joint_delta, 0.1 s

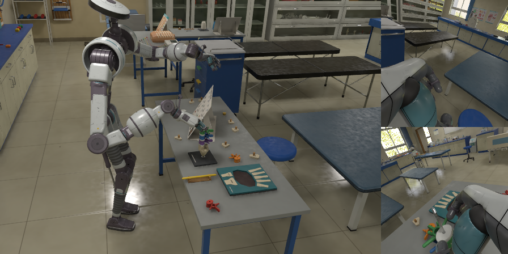R joints 5 33 -10 130 3 -68 96, 595 -244 233, 55 48 -68, 65 -76 0, 31, tips 24 23 136, 24 94 138, 9 54 92. L joints 40 62 -29 122 21 -84 125, 692 402 396, 66 -25 -71, -34 -94 1, 31, tips 24 -23 135, 24 -94 137, 9 -54 93. Torso joints 562. Base. Camera 607 -2115 1210, -4 89 -46, 100 6 3

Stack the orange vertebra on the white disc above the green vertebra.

R489508511509508501500501t500500500i500500500m500500500 L500500500501500499500501t500500500i500500499m500500500 B500500500
